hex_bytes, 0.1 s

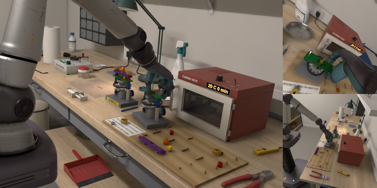R 79 329 1013, -2 100 5, 91 -1 42, 37, tips 15 21 124, 24 73 125, 7 73 125, -10 41 58, -22 40 52. Base. Camera 456, 2 31 95, 100 -7 0

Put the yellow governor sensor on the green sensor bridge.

80680279A8008008009D78008008008008008008008008008027F3833800800800800800800
